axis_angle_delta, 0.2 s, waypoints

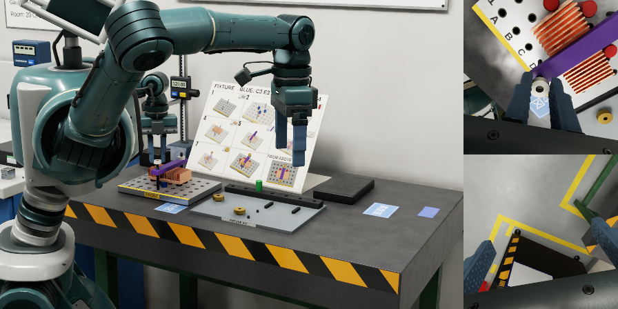R 411 -304 323, 0 0 -100, 0 100 0, 110. L 228 418 114, -1 0 -100, 100 1 -1, 20. Base. Camera 88 -1490 659, 17 95 -27, 98 -18 0

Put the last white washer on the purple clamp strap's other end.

right position: 0.0 0.0 0.0
left position: 0.0 0.0 -1.0; gripper: 0.0
base: 0.0 0.0 0.0
